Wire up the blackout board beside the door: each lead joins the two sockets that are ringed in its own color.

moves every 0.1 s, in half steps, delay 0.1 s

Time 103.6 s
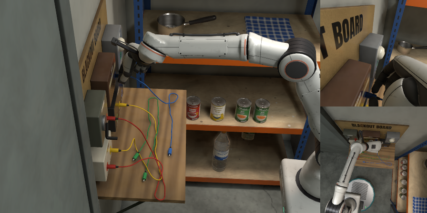C540 R466726555454589504508500600005t522548654i526585657m509563591r486561580l469559573e598666494

R518468499498492498500m500498511r500499507l501497508
R522460499494486496500m499500508r500499504l501499505
R530464497492480494500m499500506r500500503
R536474493490474492500l501500502
R542486489488472492500r500500503l501500502
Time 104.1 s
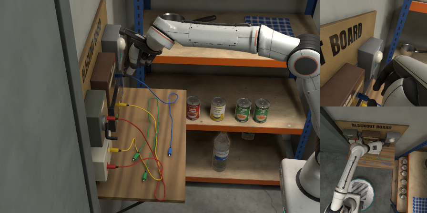C540 R473718554458591493493505600011t524544654i525590657m509561604r486558589l469556581e605662494

R546494487488472494500i500499500r500500503l500500502
R548504485490470494500r500500503l500500503
R553510484490470494500m500501501r500499502
R557520480490472496500r500499502
R557528478490472498500l501499501
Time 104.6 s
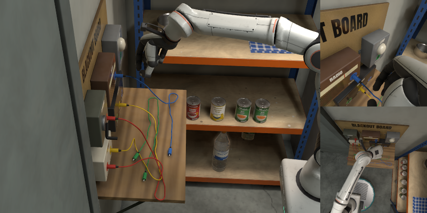C540 R487720548468591474466515593011t524544654i525590657m509562605r486558593l469556584e617658493

R559536478492472500500
R557542478494472500500
R555550478496472502500
R553556478496474502500
R549558477498476504500
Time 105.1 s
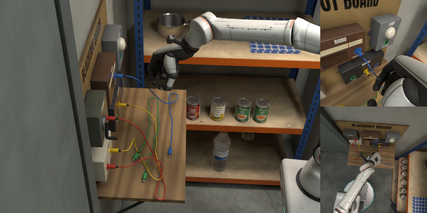C540 R502733541476590462443518580011t524544654i525590657m509562605r486557594l470555585e628655490

R543560479500476504500
R539562481502478504500
R535566481502480506500
R529562481504480506500
R526562485504482506500
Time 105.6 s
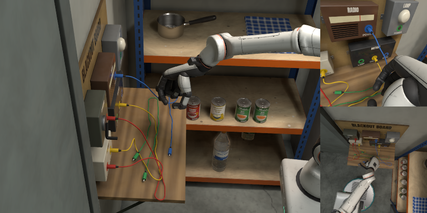C540 R512750536480589460426513566011t524544654i525590657m509562605r486557594l470555585e632655489

R522560487504484506500
R516556486504486506500
R512554488506486506500
R510552490506488506500
R508552490506488504500
